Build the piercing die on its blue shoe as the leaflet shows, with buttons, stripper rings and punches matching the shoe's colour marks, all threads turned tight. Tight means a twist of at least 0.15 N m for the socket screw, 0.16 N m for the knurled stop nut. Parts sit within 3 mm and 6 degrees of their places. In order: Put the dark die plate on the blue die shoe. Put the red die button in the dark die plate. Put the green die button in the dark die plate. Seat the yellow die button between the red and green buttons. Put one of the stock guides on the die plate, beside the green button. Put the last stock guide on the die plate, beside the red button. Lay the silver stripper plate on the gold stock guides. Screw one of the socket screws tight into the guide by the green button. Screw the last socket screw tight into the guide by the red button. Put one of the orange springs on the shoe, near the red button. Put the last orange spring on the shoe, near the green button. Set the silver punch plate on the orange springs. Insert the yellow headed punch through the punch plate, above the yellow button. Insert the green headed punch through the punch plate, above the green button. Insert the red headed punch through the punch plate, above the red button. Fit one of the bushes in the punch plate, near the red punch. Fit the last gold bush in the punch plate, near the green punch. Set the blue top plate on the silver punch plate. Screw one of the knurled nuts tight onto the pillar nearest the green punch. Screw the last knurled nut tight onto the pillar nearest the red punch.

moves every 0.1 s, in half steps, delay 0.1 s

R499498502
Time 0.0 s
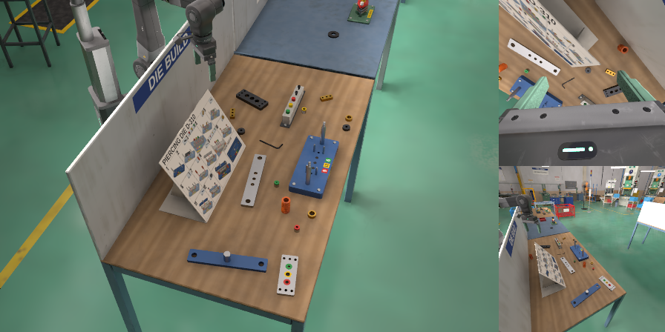C545 R455774641500600500452500588110e396713713

R499476502
R499440502
R500410504
R500398504
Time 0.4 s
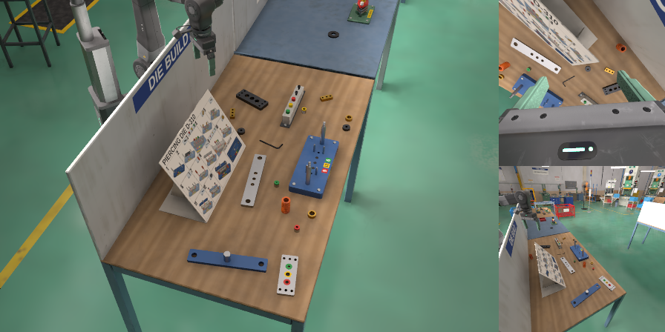C545 R455765641500600500452500588110e396713713

R499406502
R499422502
R499448502
R501478503
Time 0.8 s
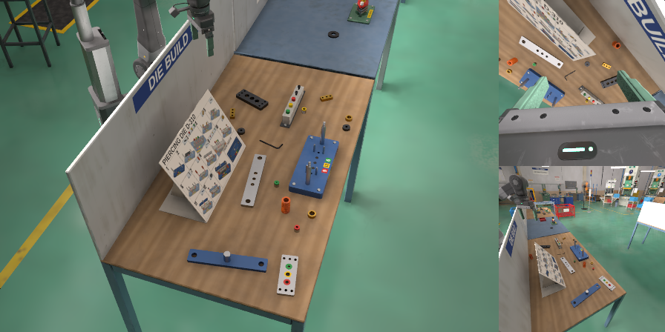C545 R455745641500600500452500588110e399713711

hold
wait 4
R498498503
R497498505
hold
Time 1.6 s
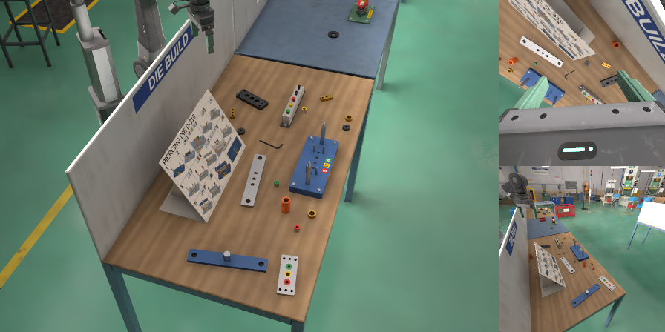C545 R455745642500600500452500588110e399713711

hold
hold
B499499500
B495498500
B490495500
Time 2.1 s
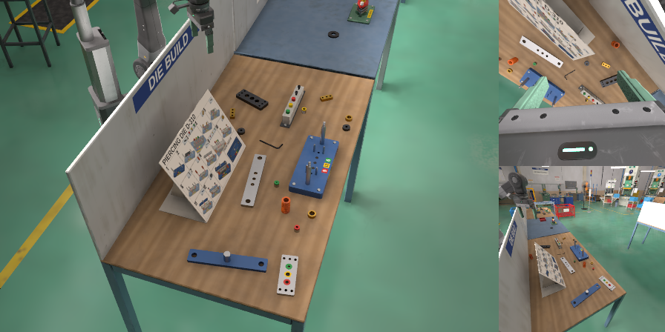C545 R455745642500600500452500588110e399713710

B485492500
R498500499 B480489500
B475487500
B471485500
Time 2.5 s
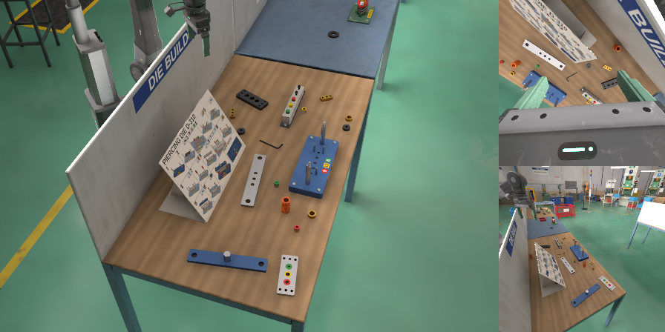C545 R450745635500600500452500588110e394713702

B467483500
B463481500
B458479500
B455477500
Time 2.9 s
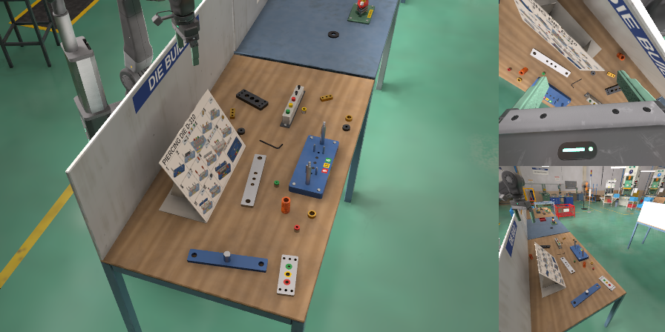C545 R441745621500600500452500588110e383713687

B451475500
B448473500
B445472500
B443471500
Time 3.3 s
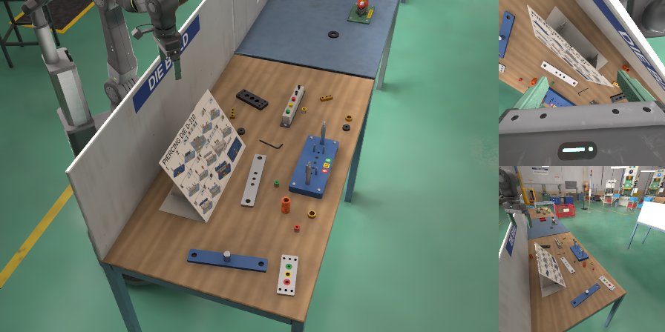C545 R429745603500600500452500588110e373713672

B441469500
B439468500
B437468500
B436467500
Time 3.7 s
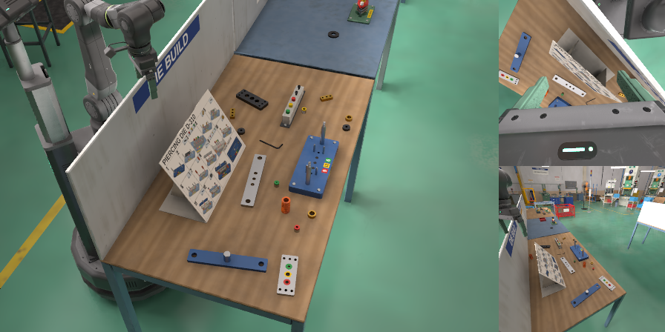C545 R410745575500600500452500588110e352713641

B435467500
B435466500
B434466500
B435467499
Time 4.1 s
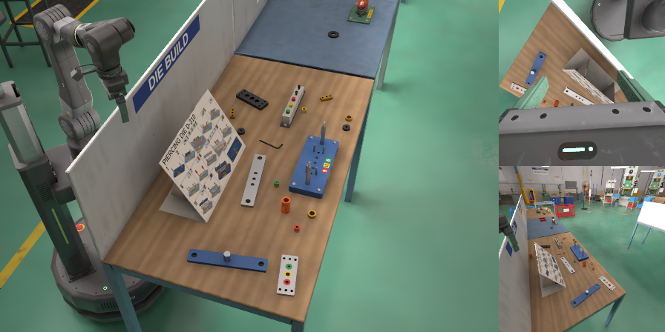C545 R394745552500600500452500588110e339713621

B436467499
B437467500
B438468501
B440469500
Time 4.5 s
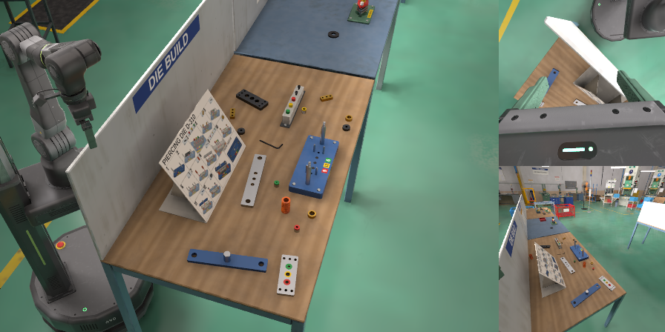C545 R374745522500600500452500588110e317713588

B442470500
B445472500
B447473500
B450475500
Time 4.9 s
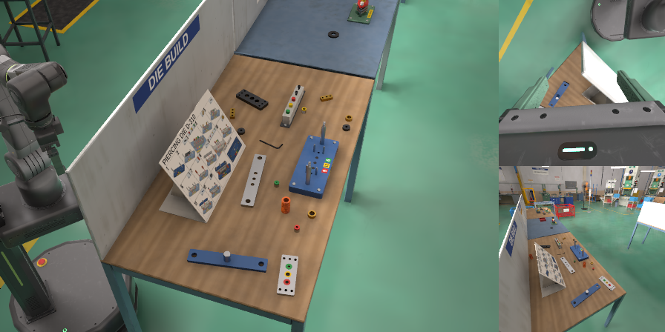C545 R358745499500600500452500588110e301713565

B454476500
B458478500
B462480500
B466483500
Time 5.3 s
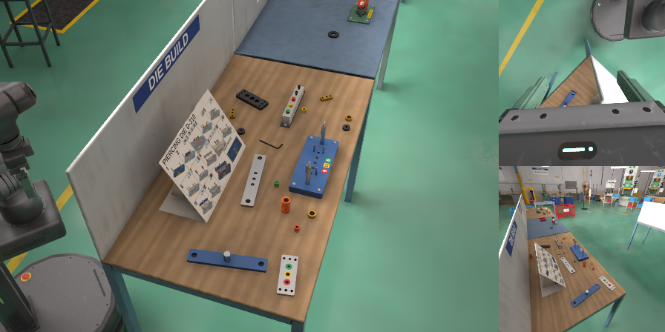C545 R346745480500600500452500588110e289713548

B470485500
B474487500
B479489500
B484491500
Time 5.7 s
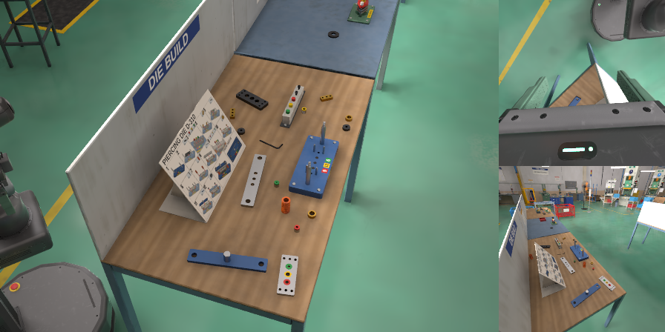C545 R338745469500600500452500588110e282713537

B489494500
B493497500
hold
B499497502
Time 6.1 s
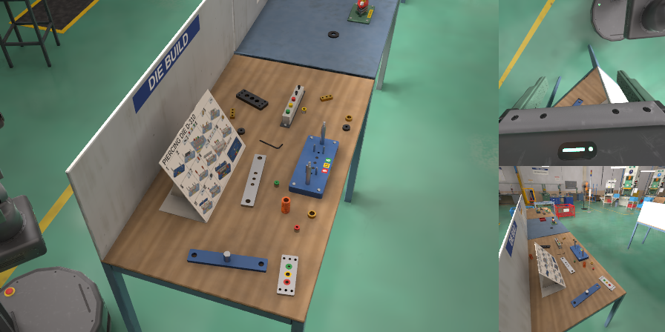C545 R335745465500600500452500588110e280713534

B497492505
B495487509
B493483513
B491479516
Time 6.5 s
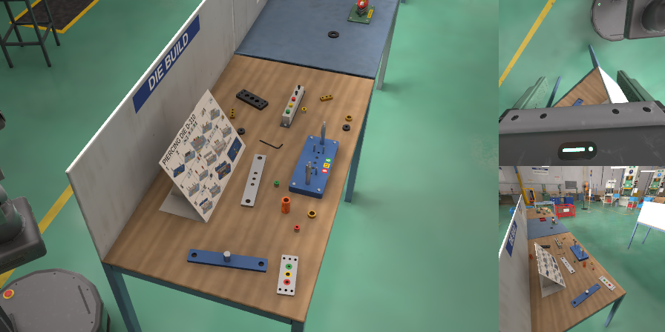C545 R337745463500600500451500587110e280713531

B489475518
B487470521
B486466525
B484462528
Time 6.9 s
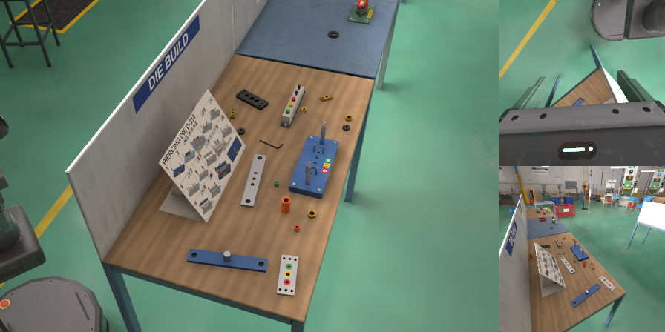C545 R343745455500600500445500584110e282713517

B483459530
B482455533
B481452536
B479449538
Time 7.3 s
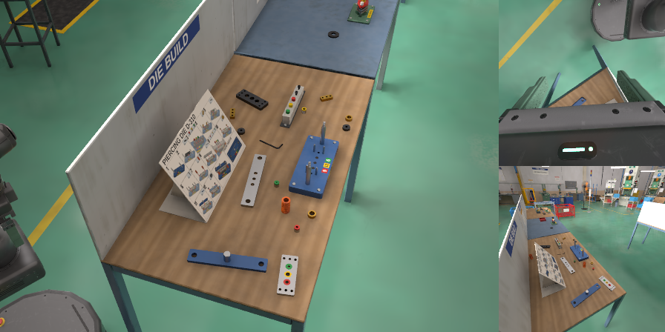C545 R351745445500600500438500579110e285713503

B478446539
B477443541
B477440544
B476438546
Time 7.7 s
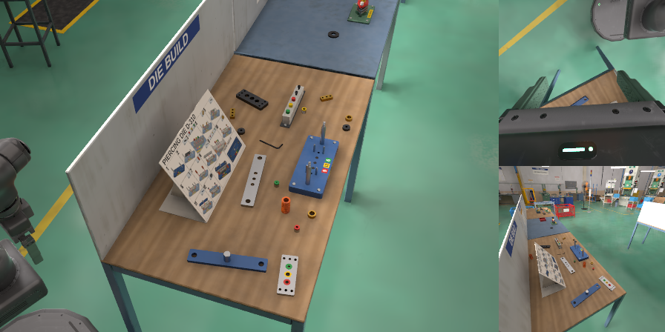C545 R365745431500600500429500571110e292713482

B475436547
B474435547
B474433548
B474432550
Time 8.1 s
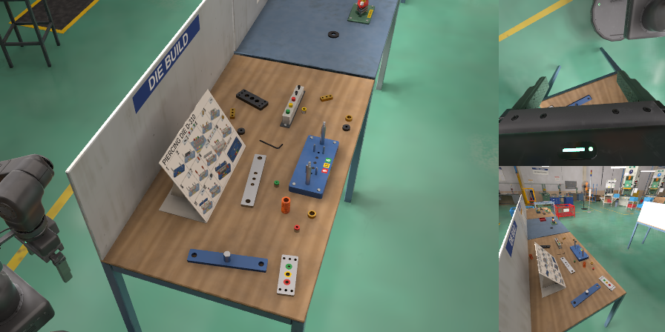C545 R386745416500600500419500558110e308713452

B474431551
B473431550
B473431550
B473431550
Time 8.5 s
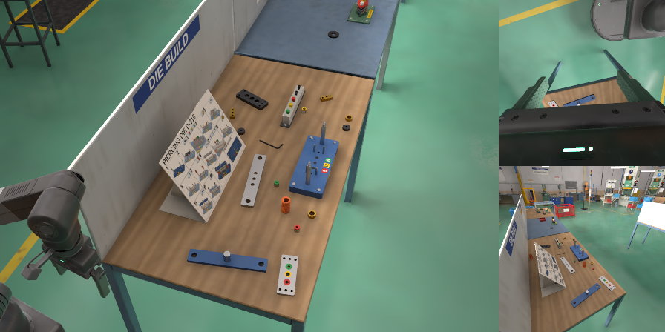C545 R408745405500600500411500545110e325713428

B473431550
B473432550
B474433549
B475434548
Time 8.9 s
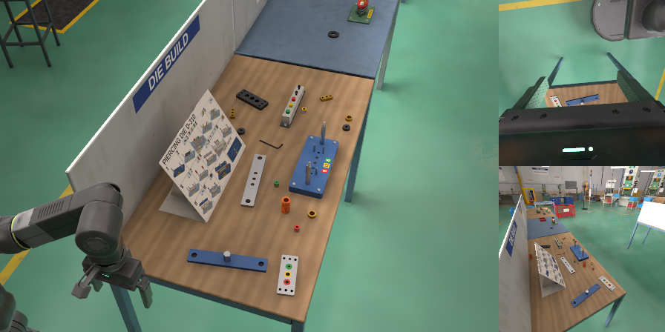C545 R431745397500600500405500531110e346713408

B475436547
B476438545
B477441544
B477443542
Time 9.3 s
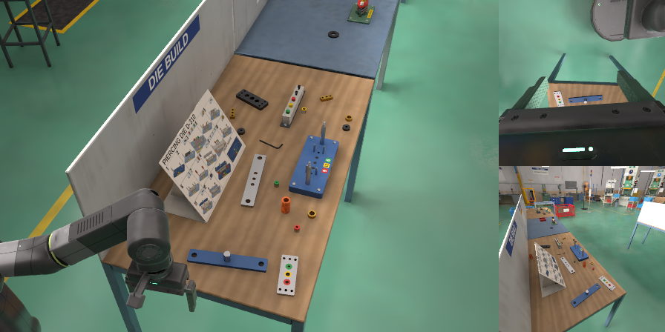C545 R453745394500600500402500517110e367713392

B478445540
B479448538
B481452535
B482455533
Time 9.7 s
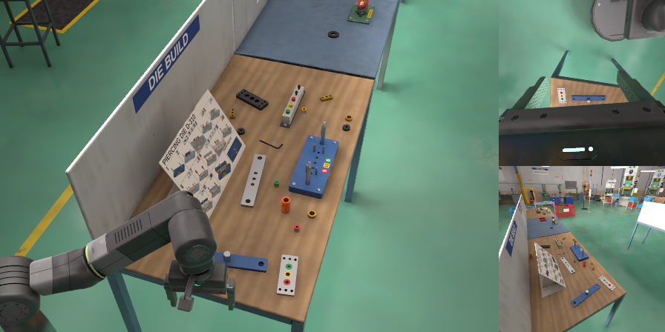C545 R470745393500600500400500507110e382713384

B483459530
B484462528
B486466525
B487470522
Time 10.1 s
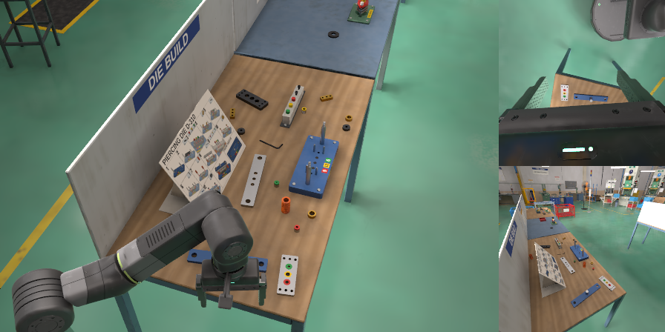C545 R487745394500600500400500496110e402713375

B489475519
B491479516
B493483513
B495487509
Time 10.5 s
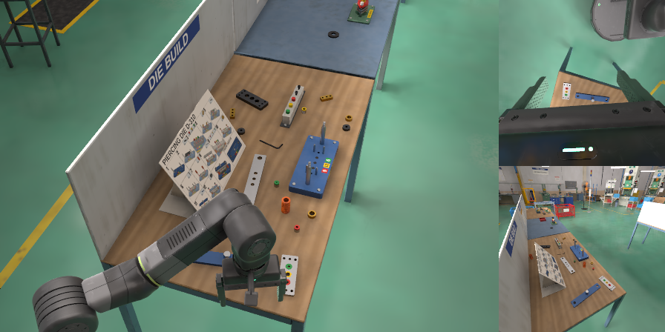C545 R495745396500600500400500491110e410713372

B497492506
B498497503
B499498502
B498495503
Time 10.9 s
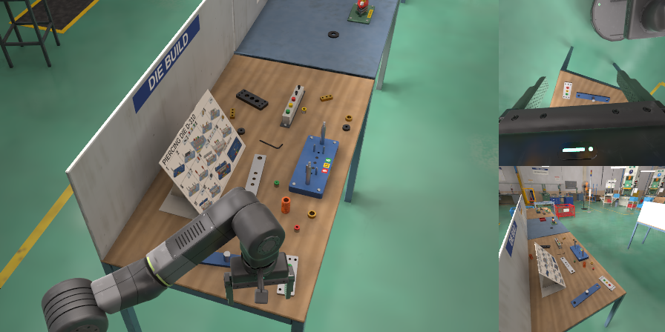C545 R498745396500600500401500489110e412713371

B496490507
B493485510
B492481513
B490477516
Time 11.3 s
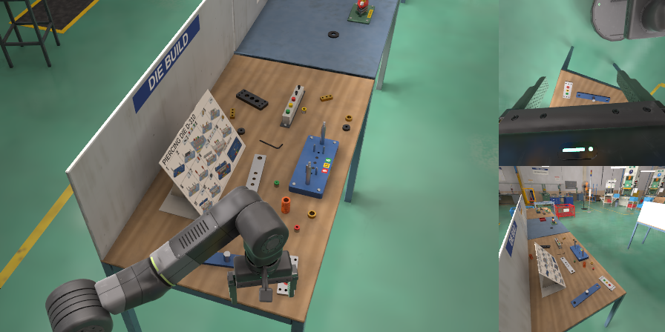C545 R501745397500600500401500487110e416713370

B489472520
B487468523
B485464525
B484461528
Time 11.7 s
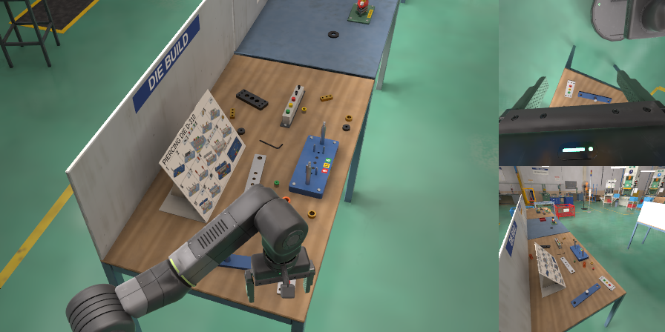C545 R512745400500600500402500481110e431713367

B483457531
B482454533
B480450535
B479447537
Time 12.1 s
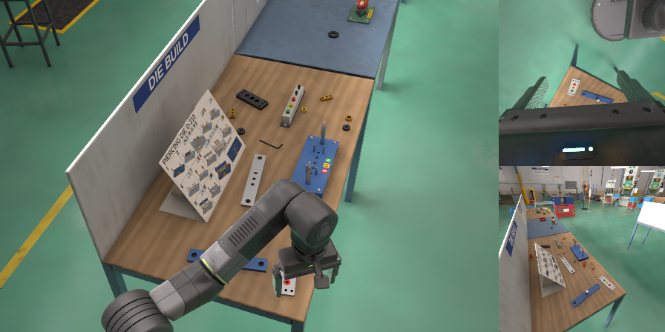C545 R527745404500600500404500471110e451713364

B478444540
B477442541
B476440543
B476437544
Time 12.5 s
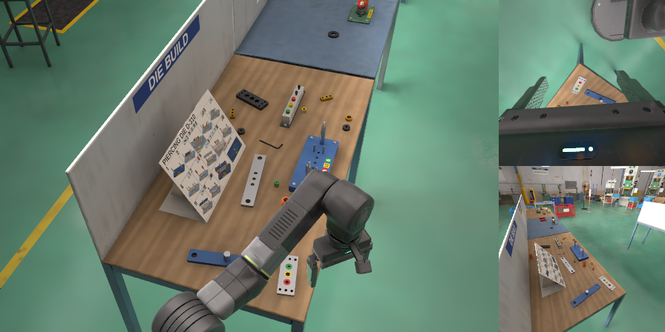C545 R545745413500600500408500460110e475713363

B475435546
B474434547
B474433548
B474432548
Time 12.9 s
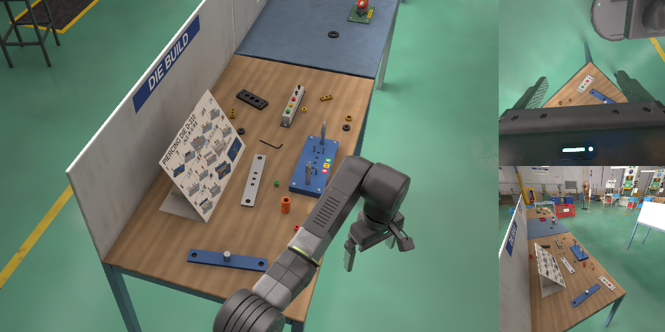C545 R563745423500600500414500449110e496713365

B474431549
B473431549
B473430549
B473431549
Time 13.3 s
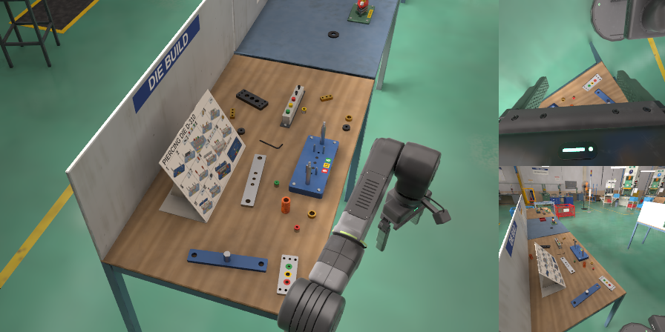C545 R584745441500600500424500435110e531713374

B474431548
B474432548
B475434547
B475436546
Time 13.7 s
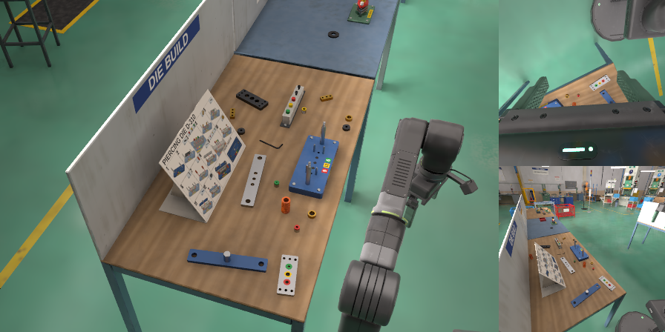C545 R599745457500600500433500426110e552713382

B475437545
B476438543
B477441542
B478444540
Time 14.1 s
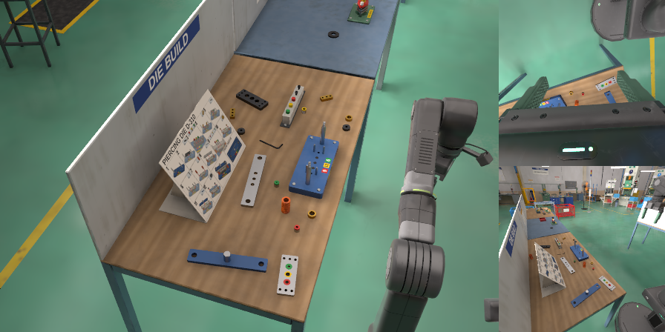C545 R613745478500600500445500416110e580713398

B479446538
B480449536
B481453534
B482456531
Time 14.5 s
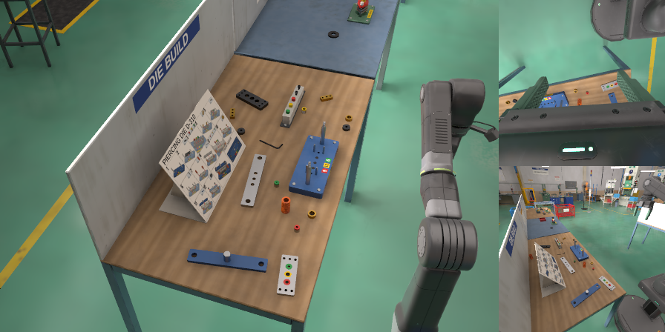C545 R620745493500600500454500411110e594713408

B483460528
B485464526
B487468523
B488471520
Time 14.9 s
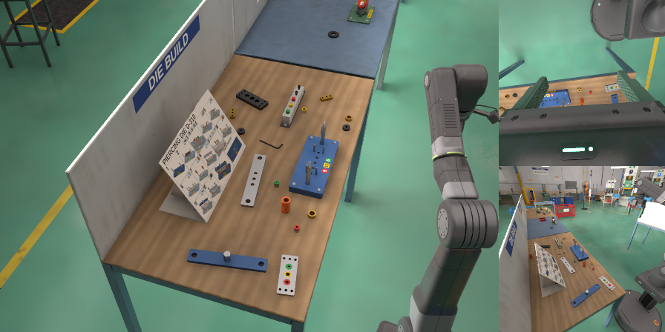C545 R625745507500600500462500407110e607713420

B490475518
B492480515
B494485511
B495489508
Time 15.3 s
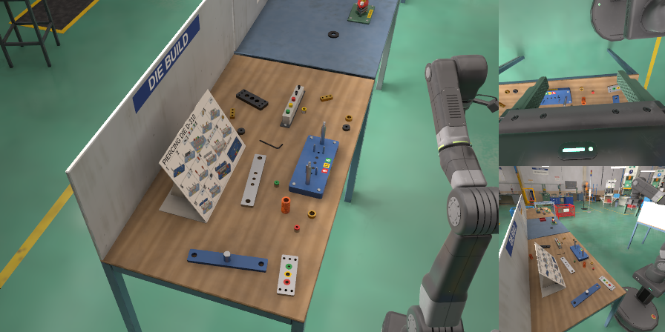C545 R628745516500600500467500405110e614713428

B497493505
hold
hold
hold
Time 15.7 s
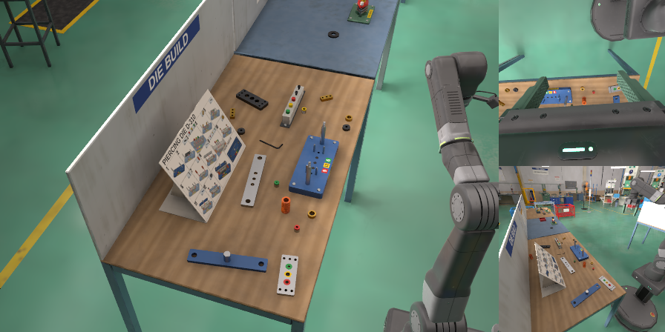C545 R628745518500600500469500405110e616713430

hold
hold
hold
hold
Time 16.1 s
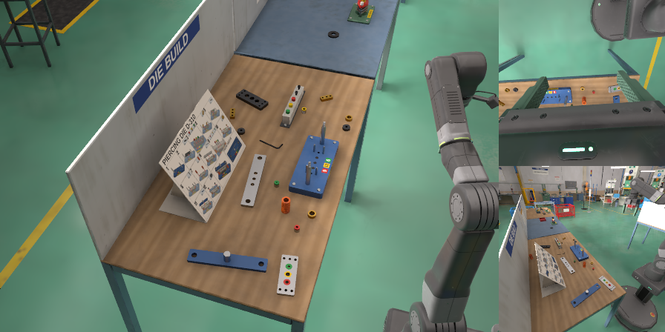C545 R628745518500600500469500405110e616713430

hold
B501496500
B503491500
B505484500
B507478499
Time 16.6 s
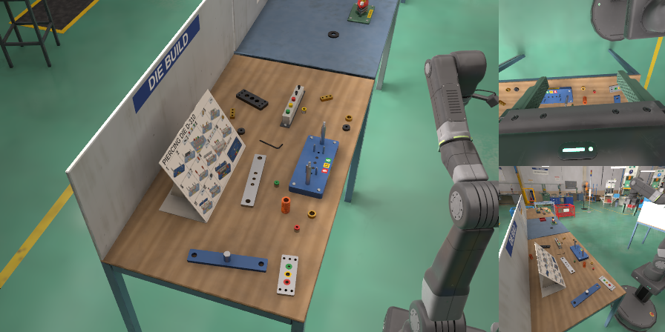C545 R628745520500600500469500405110e616713432

B509471499
B511466499
B512461500
B514456499
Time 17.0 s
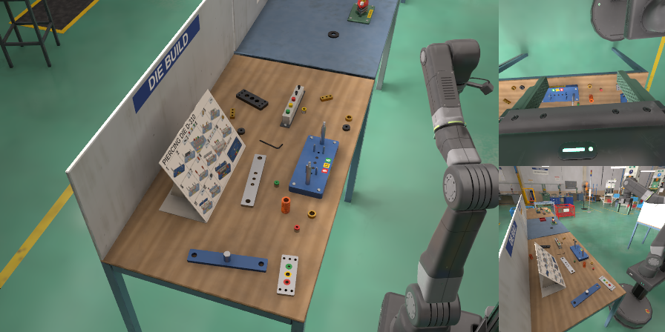C545 R629745535500600500469500405110e616713445

B516451499
B517447499
B518443499
B519440499
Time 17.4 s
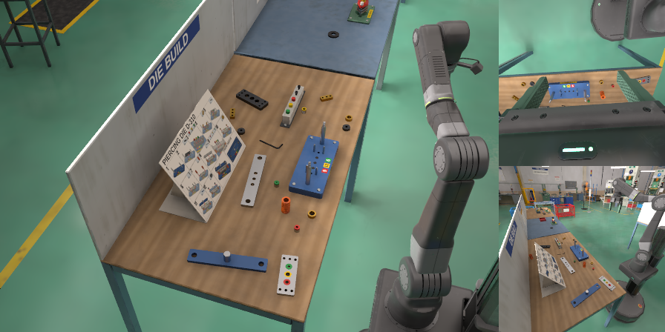C545 R629745558500600500468500405110e616713467

B520437499
B520435498
B521433498
B521431499
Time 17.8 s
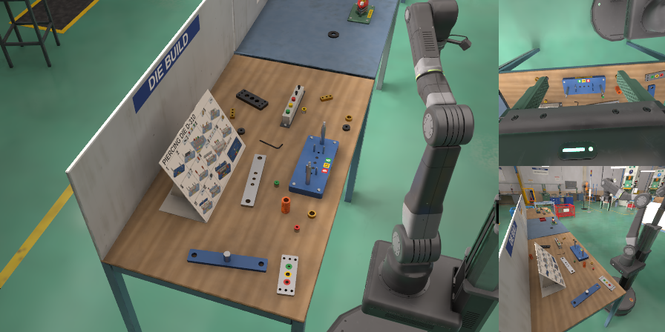C545 R630745587500600500468500405110e617713496

B522431499
B522431499
B522432498
B521433498
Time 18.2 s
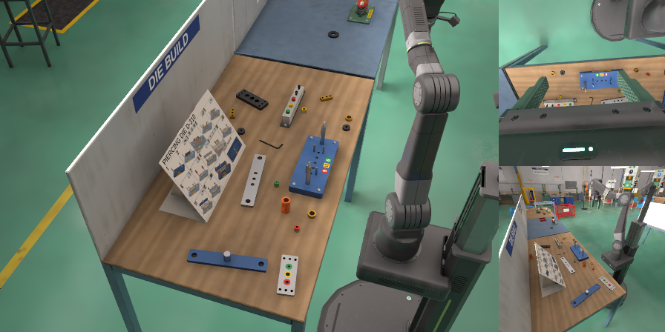C545 R631745619500600500468500405110e618713528

B520434499
B520436499
B519440499
B518443499
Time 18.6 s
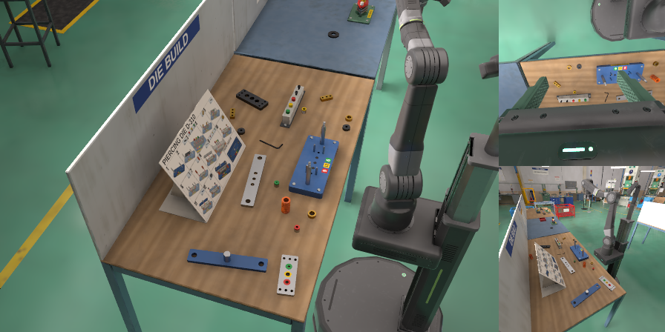C545 R633745649500600500467500406110e619713558

B517447499
B516451499
B514456499
B512460499
